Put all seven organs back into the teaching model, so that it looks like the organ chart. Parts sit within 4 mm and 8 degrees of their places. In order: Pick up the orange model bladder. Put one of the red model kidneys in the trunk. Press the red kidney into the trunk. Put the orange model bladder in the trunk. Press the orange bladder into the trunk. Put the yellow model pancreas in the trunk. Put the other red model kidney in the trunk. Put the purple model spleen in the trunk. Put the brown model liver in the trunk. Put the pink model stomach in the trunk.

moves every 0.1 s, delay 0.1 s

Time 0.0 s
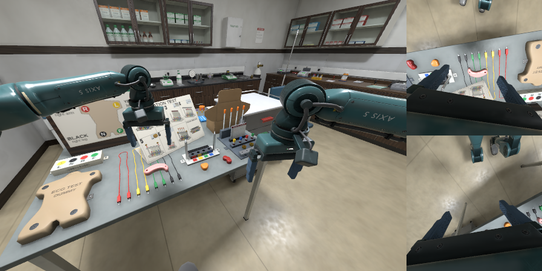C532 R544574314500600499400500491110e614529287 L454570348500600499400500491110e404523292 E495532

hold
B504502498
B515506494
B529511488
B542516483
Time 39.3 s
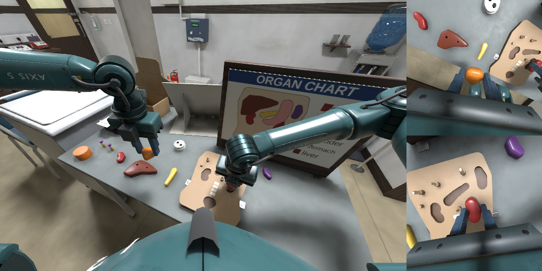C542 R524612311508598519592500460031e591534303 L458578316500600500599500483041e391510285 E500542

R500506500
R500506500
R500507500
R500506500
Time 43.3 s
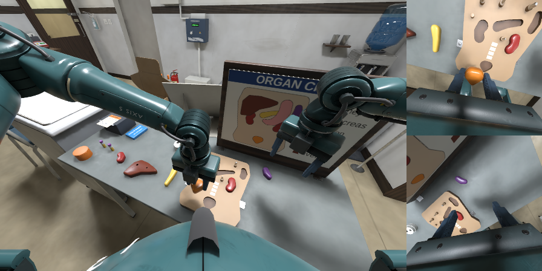C542 R559580308499600501565501424080e623527270 L496598300500600500594500465041e425513305 E500542

R502498500 L517512492500504500500
R500500500 L510508496
L506506498
L504506499
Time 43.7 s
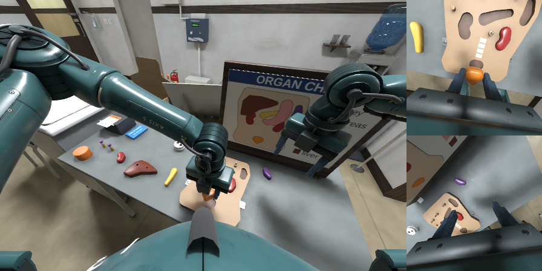C542 R560579307500600500564500423080e625528268 L502603297500600500592500461041e435515308 E500542

L503506499
L503506499
L502506499500501499500
L501507500
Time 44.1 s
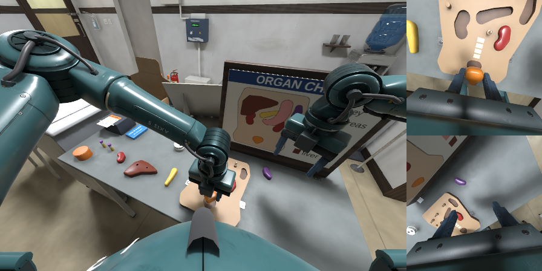C542 R560579307500600500564500423080e625528268 L504605297500600500592500461041e437517308 E500542

L500506500
hold
hold
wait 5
L499503500
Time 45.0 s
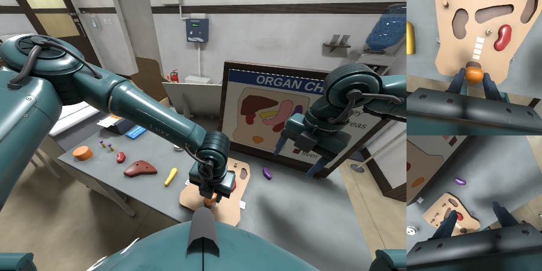C542 R560579307500600500564500423080e625528268 L504607296501600500592499460041e438518309 E500542

L499505500
L499507500500501501500
L500506500
L500506500
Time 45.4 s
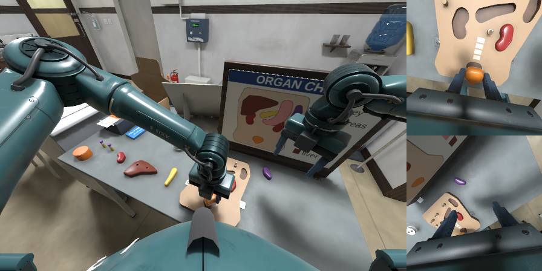C542 R560579307500600500564500423080e625528268 L504609297500600500591500460041e438519309 E500542

L500506500
L499507500
L500507500
L500506500
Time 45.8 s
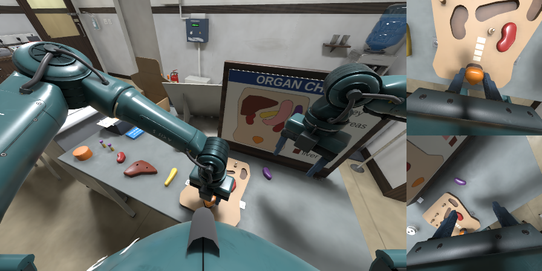C542 R560579307500600500564500423080e625528268 L504612297500600500591500459041e439521310 E500542

L500506500
L500506500
L500507500
L500506500
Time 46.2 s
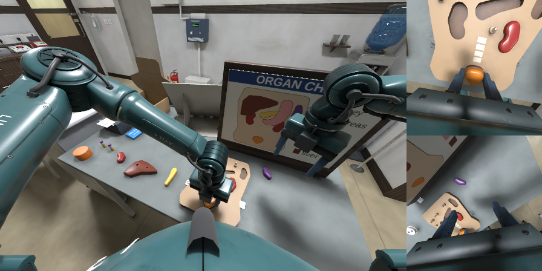C542 R560579307500600500564500423080e625528268 L504614296500600500591500459041e440523310 E500542

L500506500
L500506500
L500506500
L500504500
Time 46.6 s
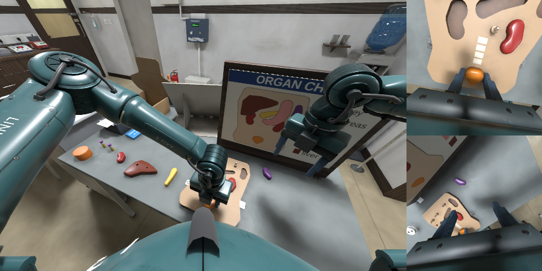C542 R560579307500600500564500423080e625528268 L504617296500600500591500459041e440524310 E500542

hold
hold
L500500500
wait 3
L500500500500500500509
hold
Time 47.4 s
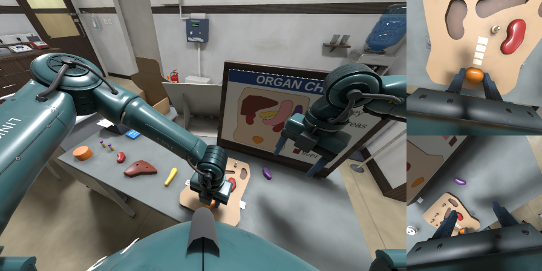C542 R560579307500600500564500423080e625528268 L504618297500600500591500459041e440525310 E500542

hold
hold
L500498500
L500492500
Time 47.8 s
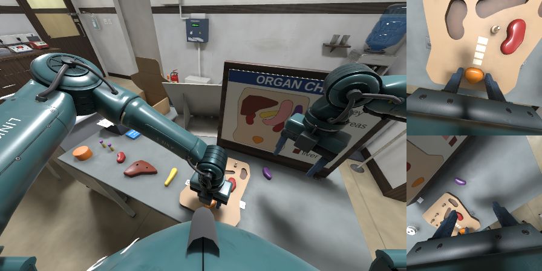C542 R560579307500600500564500423080e625528268 L504618297500600500591500459050e440525310 E500542

L500486500
L500483500
L500482500
L499482500
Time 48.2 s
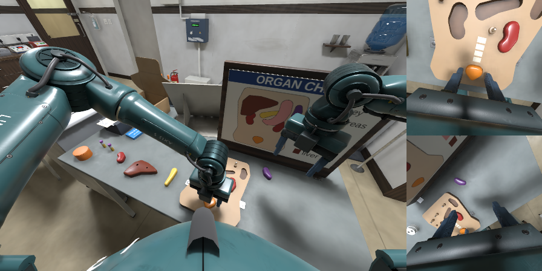C542 R560579307500600500564500423080e625528268 L504613297500600500591500459050e439522310 E500542

L498482501500500500504
L495483502
L490485506500499500500
L481489510500496500500
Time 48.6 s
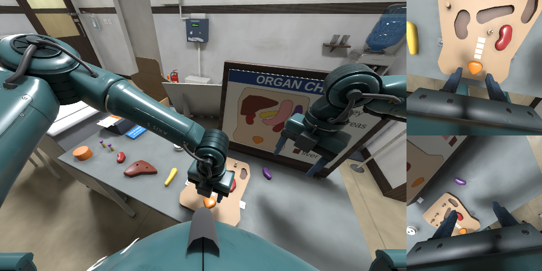C542 R560579307500600500564500423080e625528268 L503605297500600500591500459054e436518309 E500542

R496501501500500500461 L471493516500492500500
R488503502500499500500 L459497522500490500500
R478505504500497500500 L449499527500489500500e450498485
R466508506500494500500 L442500530500488500500e446500480
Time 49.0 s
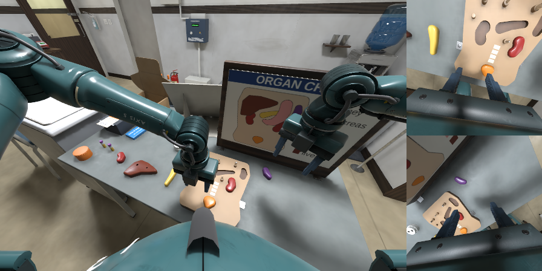C542 R558579308499600500564500424066e623527270 L491602304500600500595500469054e422516306 E500542

R455512508500493500500 L439500532500486500500e447503476
R445514510500492500500 L438501532500486500500e452506474
R439515511500491500500 L438501533500486501500e456507473
R436516511500490500500 L438501533500487501500e463509474
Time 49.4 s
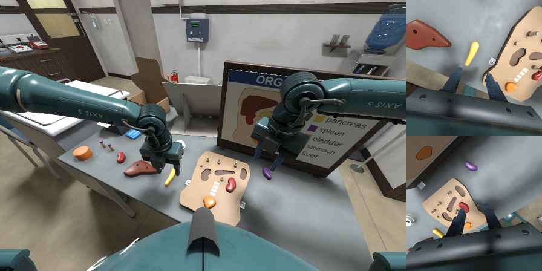C542 R540584311500600500572500430041e611525287 L466602316501600500599499487054e400517296 E500542

R435517511500490500500 L438500532500487500500e468508474
R434517511500490500500 L438500533500486500500e471515476
R435516511500490501500 L439500532500486501500e477518481
R434516511500490501500 L440501531500487501500e483515485
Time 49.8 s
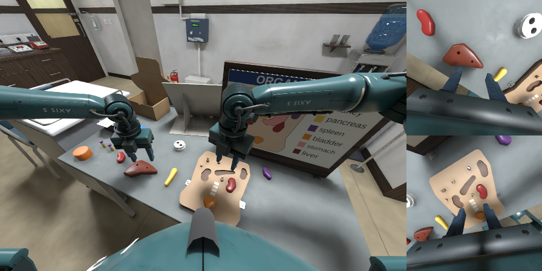C542 R513591315501600499581499441041e586525304 L440602330501600500600499507054e385521285 E500542

R436515512501490501500 L446501528501488501500e490507490
R439515511501490501500 L454501524501489501500
R446515510501491501500 L464502519500491500500
R456513508501493500500 L476503514500493500500
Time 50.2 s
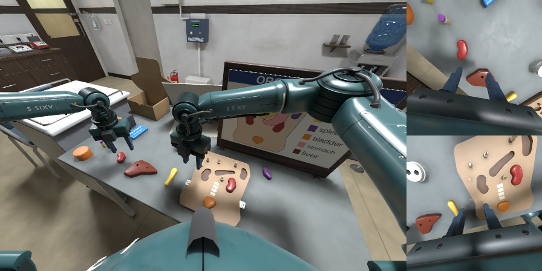C542 R486598320500600499589499454041e560530312 L417603342500600500597500525054e380526280 E500542

R467511507500494500500 L484504509501495501500
R479509505500496501500 L491504506
R488507503501497501500 L494505503500499500500
R492506503 L496505503
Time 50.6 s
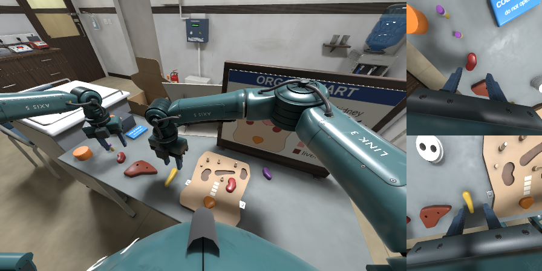C542 R471603322500600499592499462041e544535311 L409604346500600500595500532054e380528280 E500542

R494506502 L496505502500499500500
R496506501500500500500 L497505502
R497506501 L499506501
R498506501 L500507500
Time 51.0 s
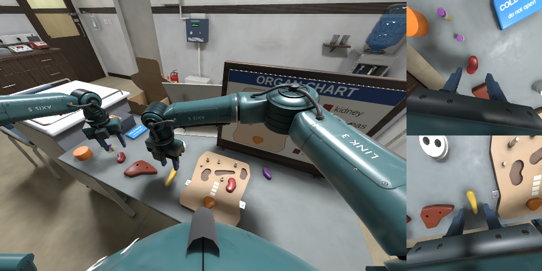C542 R468605323500600500593500463041e541537311 L407607347500600500594500533054e380529281 E500542

R499506500500499500500 L500506500500499500500
R499506500 L500503500
R500506500 L500501500
hold
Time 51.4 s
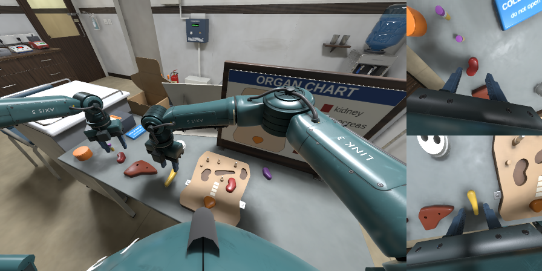C542 R467608323500600500593500464041e540538311 L407609348500600500594500534054e380530281 E500542

hold
hold
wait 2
R499504500
R499508499
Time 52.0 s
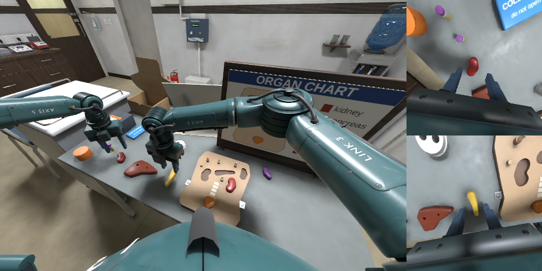C542 R468609323500600500593500464041e540539311 L407609347500600500594500534054e380530281 E500542

R499510499500499500500
R499509499
R499509499
R499510498
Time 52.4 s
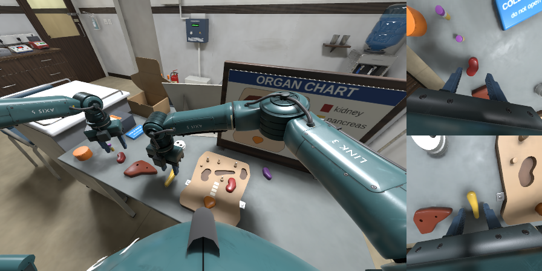C542 R467613322500600500594500465041e539541311 L407609347500600500594500534054e380530281 E500542

R499510499500499500500
R499509499
R500508500
R500507500
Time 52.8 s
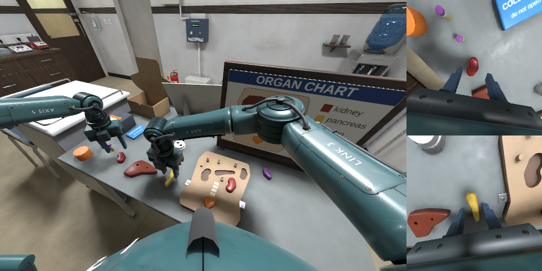C542 R467617322500600500594500466041e539543310 L407609347500600500594500534054e380530281 E500542

R500507500
R500507499
R500507500
R500507500500500500475
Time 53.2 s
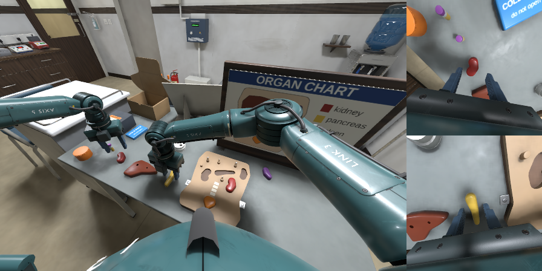C542 R467620322500600500594500466041e538545310 L407609347500600500594500534054e380530281 E500542

hold
hold
hold
hold
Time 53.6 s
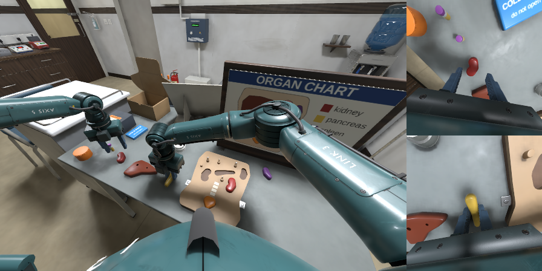C542 R467621322500600500594500466020e538546310 L407609347500600500594500534054e380530281 E500542

hold
R500499500
R500493500
R500485500
R500479500
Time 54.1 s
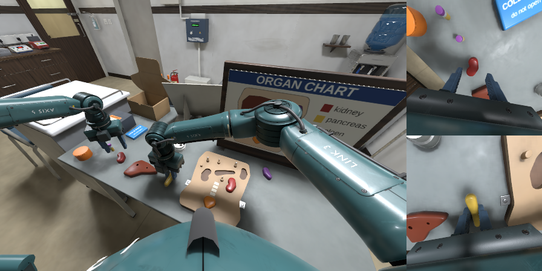C542 R467620322500600500594500466020e538545310 L407609347500600500594500534054e380530281 E500542

R500477500
R500477500
R500477500
R503478500
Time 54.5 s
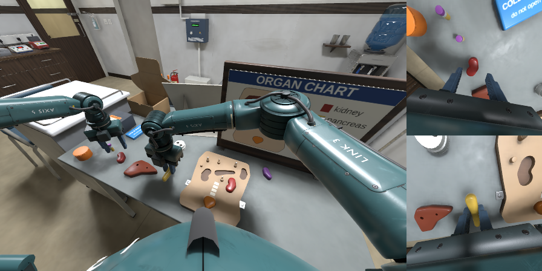C542 R467610322500600500594500466020e539540310 L407609347500600500594500534054e380530281 E500542

R506479501500499500500
R510483501500493500500
R513488500500485500500
R521493501500476500500
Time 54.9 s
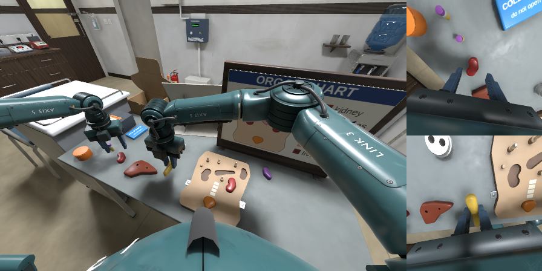C542 R470602322500600500596500472020e543535311 L407609347500600500594500534054e380530281 E500542

R529496502500467500500
R537499503500460500500
R542502503500456499500
R545503503500455499500
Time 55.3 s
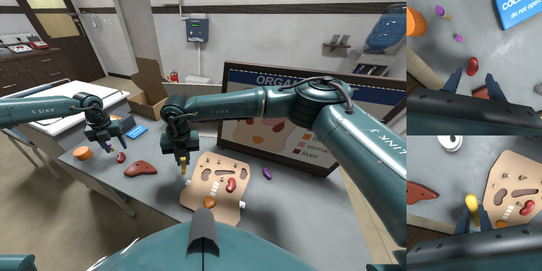C542 R483601323499600500598500522020e555534312 L407609347500600500594500534054e380530281 E500542

R546503503500453499500
R546502503499453499500
R544502503499454499500
R540502503500458500500
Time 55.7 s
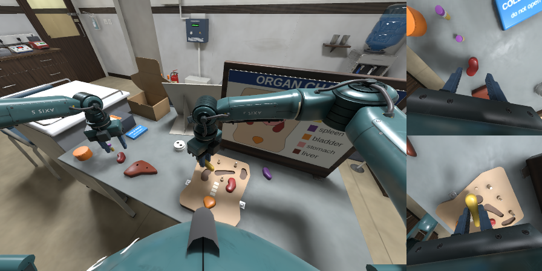C542 R502602324500600500562500578020e573535310 L407609347500600500594500534054e380530281 E500542

R534503502500462500500
R525503501500469499500
R517503501500476499500
R511503501500484500500
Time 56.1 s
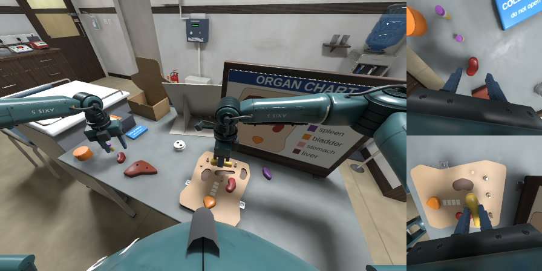C542 R515603325500600500516500599020e586536306 L407609347500600500594500534054e380530281 E500542

R507503501500491500500
R506504500500495500500
R505504500500496500500
R504505500500497500500
